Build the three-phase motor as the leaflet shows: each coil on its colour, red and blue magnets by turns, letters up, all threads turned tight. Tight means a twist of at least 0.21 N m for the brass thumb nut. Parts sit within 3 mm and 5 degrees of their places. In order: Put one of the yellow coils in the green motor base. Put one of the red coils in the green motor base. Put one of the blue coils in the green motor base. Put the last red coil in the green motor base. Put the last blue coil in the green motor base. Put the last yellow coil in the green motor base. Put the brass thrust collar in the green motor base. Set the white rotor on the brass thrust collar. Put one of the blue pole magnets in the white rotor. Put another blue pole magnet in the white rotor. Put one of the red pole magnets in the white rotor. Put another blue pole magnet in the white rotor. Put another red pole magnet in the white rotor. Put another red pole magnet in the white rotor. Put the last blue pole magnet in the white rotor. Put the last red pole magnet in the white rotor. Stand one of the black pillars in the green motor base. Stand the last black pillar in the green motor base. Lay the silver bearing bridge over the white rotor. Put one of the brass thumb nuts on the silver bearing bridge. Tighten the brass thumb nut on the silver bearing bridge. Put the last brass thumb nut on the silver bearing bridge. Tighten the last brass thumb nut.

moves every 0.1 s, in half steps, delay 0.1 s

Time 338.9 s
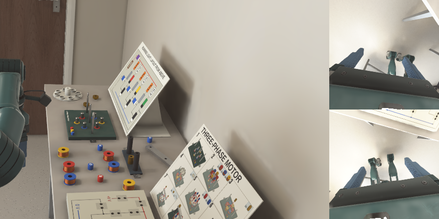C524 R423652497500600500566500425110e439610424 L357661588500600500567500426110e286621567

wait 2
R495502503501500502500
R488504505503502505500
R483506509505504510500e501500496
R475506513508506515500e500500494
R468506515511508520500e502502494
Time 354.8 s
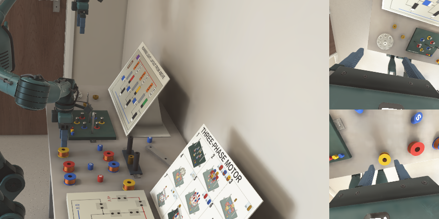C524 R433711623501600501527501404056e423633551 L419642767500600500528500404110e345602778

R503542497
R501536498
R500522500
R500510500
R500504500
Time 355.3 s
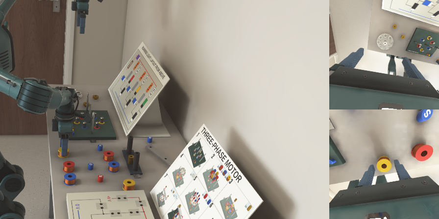C524 R434719622501600501526501403056e424637552 L419642767500600500528500404110e345602778

hold
R500500500500500500460
R500500500500500500460
R500500500500500500460
R500500500500500500460
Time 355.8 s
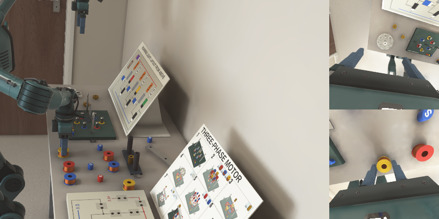C524 R434719622501600501526501403040e424637552 L419642767500600500528500404110e345602778

R500500500500500500490
R500500500500500500490
R500500500500500500490
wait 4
R500486500
R501470502
R501466517
R501470538
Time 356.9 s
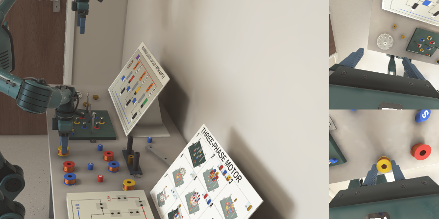C524 R434715623501600501526501403039e424635553 L419642767500600500528500404110e345602778

R504474568e543482559
R507478594e555480586
R507480607e555482602
R504480610
R506478612
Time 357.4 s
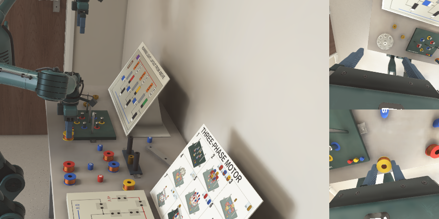C524 R435709645500600500526500403039e436631576 L419642767500600500528500404110e346602778

R506478612
R506480611
R505480608501500498500
R503482593e504492591
R504488576
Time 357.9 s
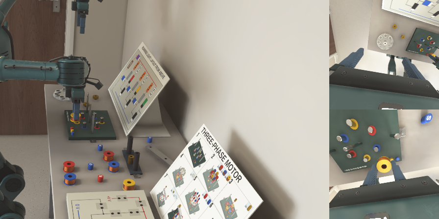C524 R435703674500600500526500403039e440630603 L419642767500600500528500404110e345602778

R503500551
R502516528
R501524511
R501524502
R500514500
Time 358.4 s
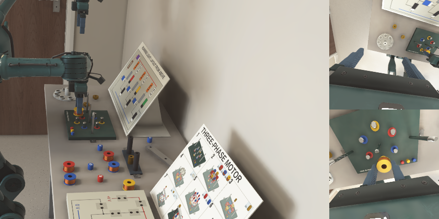C524 R436705684501600501526501403039e440633611 L419642767500600500528500404110e345602778

hold
R500500500
hold
R498500499
R496502501
R493504502
R493504502
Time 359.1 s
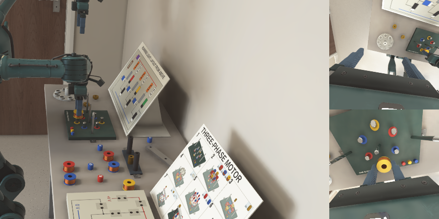C524 R435707684501600501526501403039e440634611 L419642767500600500528500404110e345602778

R498504501
R500508500
R500510500
R500510500
R500510500
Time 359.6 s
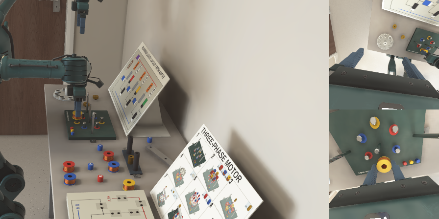C524 R434709684501600501526501403039e440635612 L419642767500600500528500404110e345602778

R501512498
R501512498
R500510500
R500510500
R500510500
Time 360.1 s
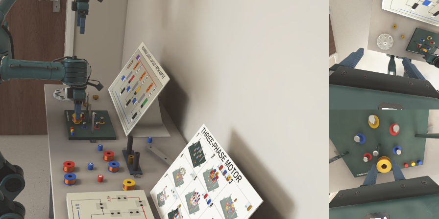C524 R434712684500600501526501403039e440637612 L419642767500600500528500404110e345602778

R500510500
R500510500
R500510500
R500506500
hold
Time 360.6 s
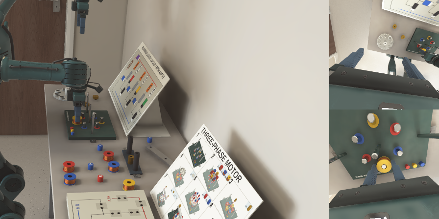C524 R434714684501600501526501403039e440638612 L419642767500600500528500404110e345602778

hold
R500500500
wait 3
R500500500500500500510
R500500500500500500509
hold
hold
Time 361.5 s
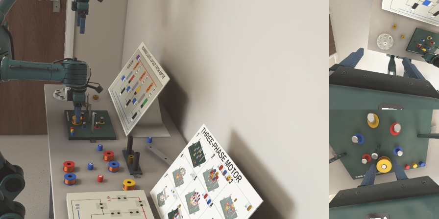C524 R434714684501600501526501403048e440638612 L419642767500600500528500404110e345602778

R500498500
R500486500
R501474498
R503468489
R506468475
R514478446
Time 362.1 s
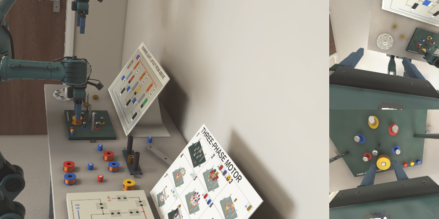C524 R435709683501600501526501403048e440634608 L419642767500600500528500404110e345602778

R521492418
R526498401e495488400
R529496396e488490396
R538496396499500502500e481494398
R547498399499500502508e476496407
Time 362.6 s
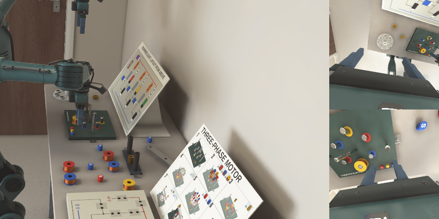C524 R442706659501600501526501403048e439632583 L419642767500600500528500404110e345602778

R558498405e472498414
R569496412e474500434
R580496422e479502452
R584498429499500502500e485502468
R580500436
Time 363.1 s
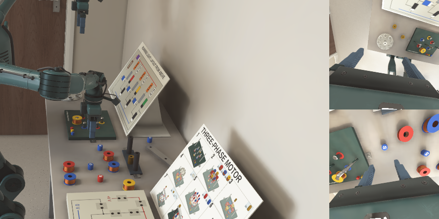C524 R460706636500600502526501403056e433632567 L419642767500600500528500404110e345602778

R569498446
R550504461
R532514476
R516520490
R505520497
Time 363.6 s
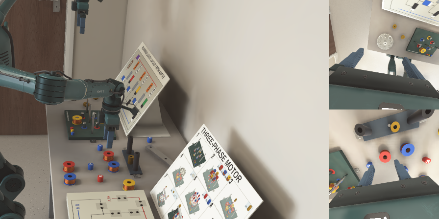C524 R475707625500600501526502403056e432635565 L419642767500600500528500404110e345602778

R500514500
hold
hold
hold
R502510501
R504520499
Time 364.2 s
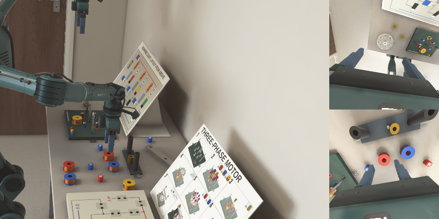C524 R475710625500600501526501403056e432636566 L419642767500600500528500404110e345602778

R504532499
R504538499
R502534501
R500522500
hold
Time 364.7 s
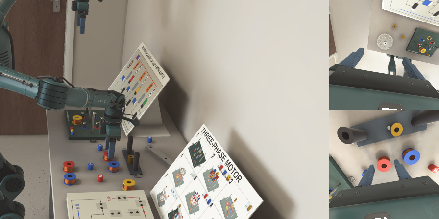C524 R476718625500600501526501403056e433640567 L419642767500600500528500404110e345602778

R501502498
hold
R500500500500500500460
R500500500500500500460
R500500500500500500460
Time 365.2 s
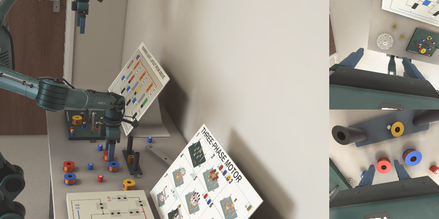C524 R476719625500600501526501403046e433640567 L419642767500600500528500404110e345602778

R500500500500500500460
hold
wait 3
R500486500e499490496
R501472504e497480497
R503466518500498500500
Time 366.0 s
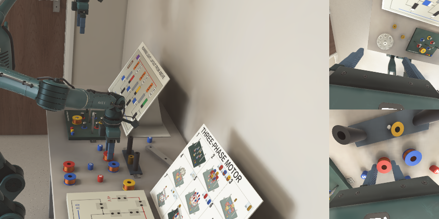C524 R476717625500600501526501403039e433638567 L419642767500600500528500404110e346602778

R504470537500496500500
R507474567500494500500
R506480590500492500500
R502480605500492500500e529496584
R494480609501492498500e523488584
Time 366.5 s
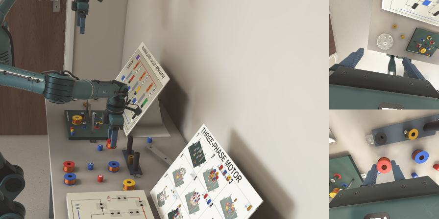C524 R477710641500600501531501405039e438636581 L419642767500600500528500404110e345602778

R478478606501492498500
R461478601500492500500
R445478592500492500500
R437480583501492498500
R439482569501494498500e501484546
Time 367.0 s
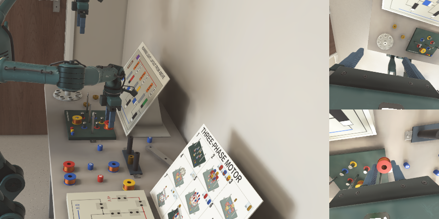C524 R466705668500600501538501407039e441634599 L419642767500600500528500404110e345602778

R450488556500494500500e499484539
R466502536
R481518521501496502500
R491524508
R498524501500498500500
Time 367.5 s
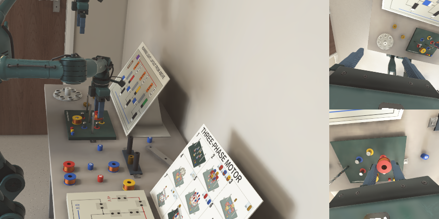C524 R456705678500600501542501409039e441634606 L419642767500600500528500404110e345602778

R500514500
hold
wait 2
R502502501
R502504501
R502504501
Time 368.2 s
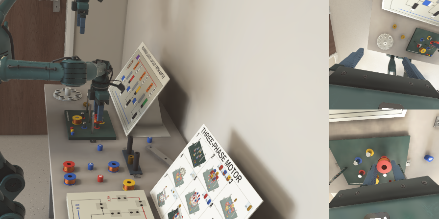C524 R457708679500600501542501409039e441635607 L419642767500600500528500404110e345602778

R502504501
R500506500
R500510500
R500510500
R500510500
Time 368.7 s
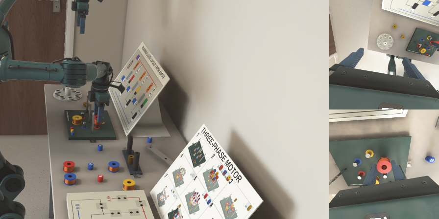C524 R457710679500600501542501409039e441636607 L419642767500600500528500404110e345602778

R500510500
R500510500
R500510500
R500510500
R500512500
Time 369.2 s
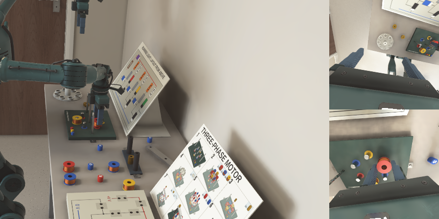C524 R457713679500600501542501409039e441638607 L419642767500600500528500404110e345602778

R500512500
R500510500
R500508500
hold
R500506500
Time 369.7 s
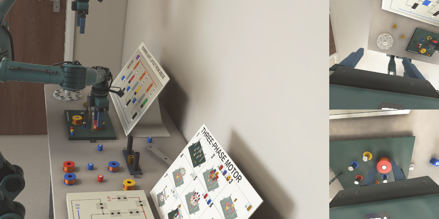C524 R457715679500600501542501409039e441639608 L419642767500600500528500404110e345602778

hold
hold
R500500500
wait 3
R500500500500500500510
R500500500500500500509
hold
hold
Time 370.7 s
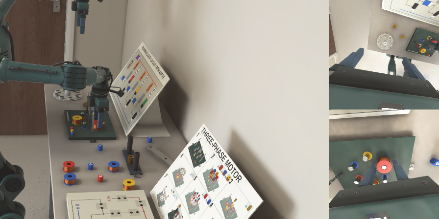C524 R457715679500600501542501409048e441639608 L419642767500600500528500404110e345602778

R500496500
R500486500
R500466500500502500500
R502440501500504500500
R504426493500504500500
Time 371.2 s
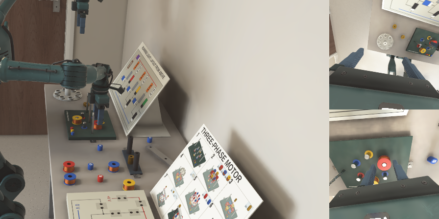C524 R457708679500600501541501409048e441636607 L419642767500600500528500404110e345602778

R509434476500504500500
R515458452500504500500e497470453
R524484428500506500500
R530502409500506500500
R533512399499506502500
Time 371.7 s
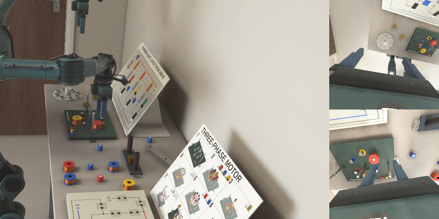C524 R462698664501600502537501407048e440630592 L419642767500600500528500404110e345602778

R533514397499506502500
R533514397500506500500e480500423
R533512397500506500508
R533510397500506500500
R533512397499506502500
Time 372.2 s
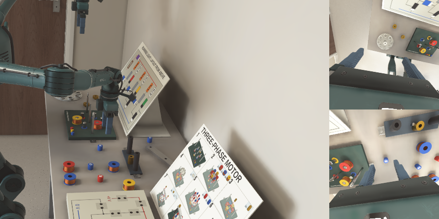C524 R472701636500600502531502405056e435632571 L419642767500600500528500404110e345602778

R535514400499506502500
R534512402498506499500e473508450
R530510409498504499500e477504459
R525512426500504500500e480502469
R518518449
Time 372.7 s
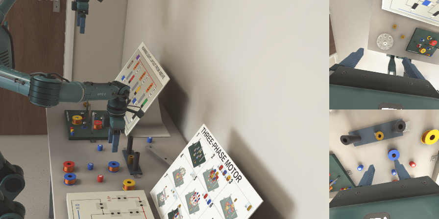C524 R480705612500600502527502404056e428634559 L419642767500600500528500404110e345602778

R512520468500502500500
R505522485
R501520496
hold
R499502502
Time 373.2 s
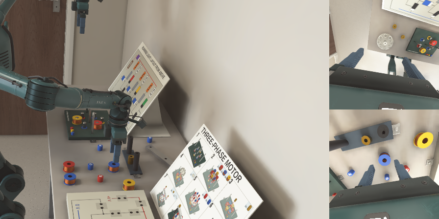C524 R482710608500600502526502404056e428636558 L419642767500600500528500404110e345602778

hold
R500500500500502500500
R500500500
hold
R500504500
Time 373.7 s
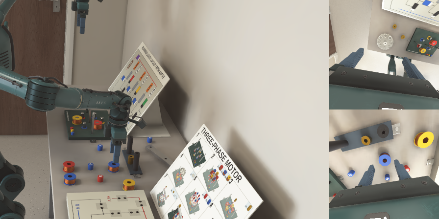C524 R482710608500600502525502403056e428636558 L419642767500600500528500404110e345602778

R502512499
R503524497
R503536497
R502538499
R502528499
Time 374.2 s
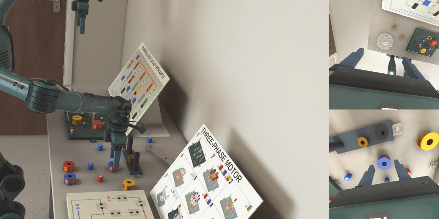C524 R482716607500600502525502403056e429639559 L419642767500600500528500404110e345602778

R500518500
hold
hold
R500500500500500500460
R500500500500500500460
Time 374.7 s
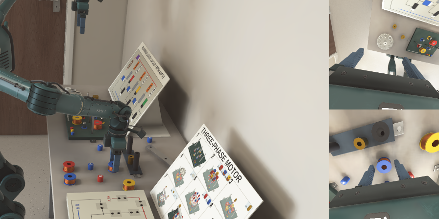C524 R482719607500600502525502403051e429640559 L419642767500600500528500404110e345602778

R500500500500500500460
R500500500500500500460
R500500500500500500490
R500500500500500500490
R500500500500500500490
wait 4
R500486500
R499472502
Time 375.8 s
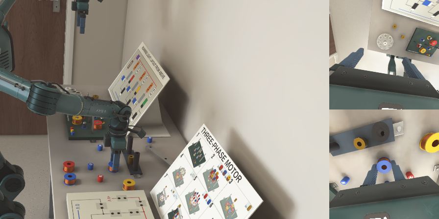C524 R482718607500600502525502403039e429640559 L419642767500600500528500404110e345602778

R500466515
R496468532500502500500
R490470560500504500500e517478528
R487472584500504500500
R485474596498504499500
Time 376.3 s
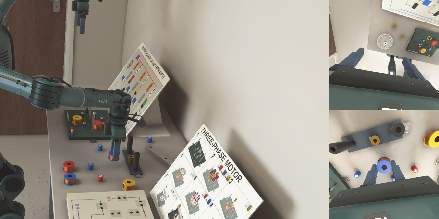C524 R480710619500600502523502403039e432636564 L419642767500600500528500404110e346602778

R486474600500504500500
R486474602500504500500
R486474602500504500500
R483474604501504498500e522486572
R483474604501504498500e519482577
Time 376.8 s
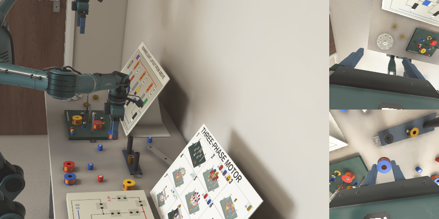C524 R476703646500600501520501402039e438633582 L419642767500600500528500404110e345602778

R486472602500504500500e515486582
R486474602502504501500e512492585
R486472602502504499500e507494586
R481472603501504498500e500490588
R474474599500504500500e496490589
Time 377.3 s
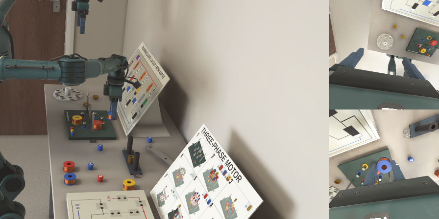C524 R471696674500600502516502401039e440631605 L419642767500600500528500404110e346602778

R465472596500504500500
R450472587501504498500
R439476576501504498500
R437486562502504501500
R443502550500504500500e488494538
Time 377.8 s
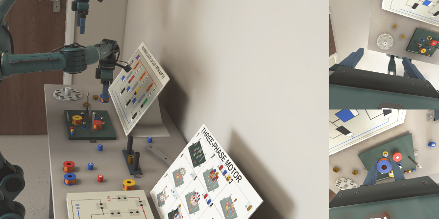C524 R457690696500600502512502401039e437628622 L419642767500600500528500404110e345602778

R461532532500504500500e493508529
R478560518e498526520
R489572507502502501500
R496566501500502500500
R498548499500502500500
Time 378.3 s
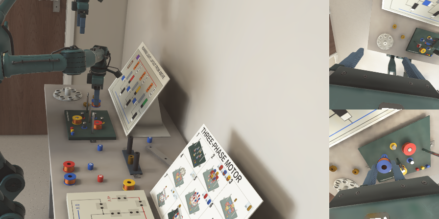C524 R451703700500600502509502400039e436634627 L419642767500600500528500404110e345602778

R500530500
R500514500
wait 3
R500500500
R498502499
R498504499
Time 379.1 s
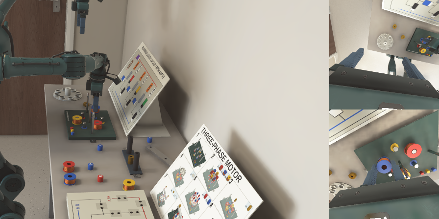C524 R451708700500600502509502400039e436637627 L419642767500600500528500404110e345602778

R501504498
R500506500
R500510500
R500512500
R500512500
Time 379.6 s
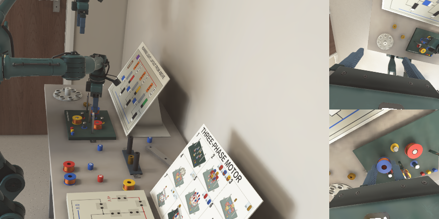C524 R450710700500600501509501400039e436638627 L419642767500600500528500404110e345602778

R500510500
R500510500
R500510500
R500510500
R500510500
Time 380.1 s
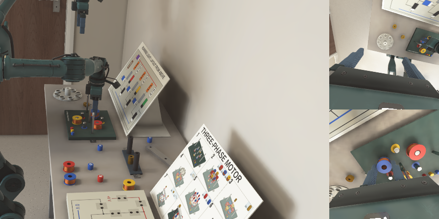C524 R450713700500600502509502400039e436640628 L419642767500600500528500404110e345602778

R500510500
R500510500
R500510500
hold
R500506500
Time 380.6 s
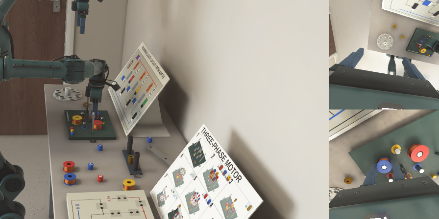C524 R451715700500600502509502400039e436641628 L419642767500600500528500404110e345602778

hold
hold
R500500500
hold
hold
hold
R500500500500500500510
R500500500500500500509
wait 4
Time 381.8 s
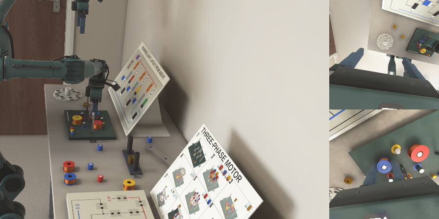C524 R451715700500600502509502400048e436641628 L419642767500600500528500404110e345602778

R500496500
R500486500
R502476499
R508468494
R520468483500498500500
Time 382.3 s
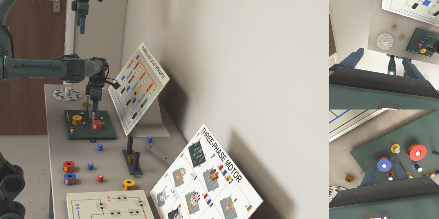C524 R451711700500600502509501400048e437639627 L419642767500600500528500404110e345602778

R540480464
R559492445499496502500
R570498434
R569498425500496500500e511496445
R558498413500496500500e510490432
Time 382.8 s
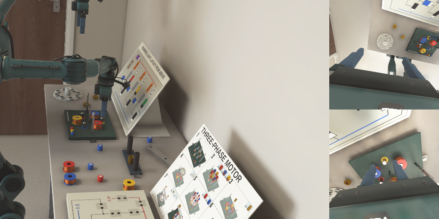C524 R465707688500600502511502401048e440638616 L419642767500600500528500404110e345602778

R536498402500496500508e509488417
R509498396500494500500
R484498395500494500500
R468496398500496500500
R459496402500496500500
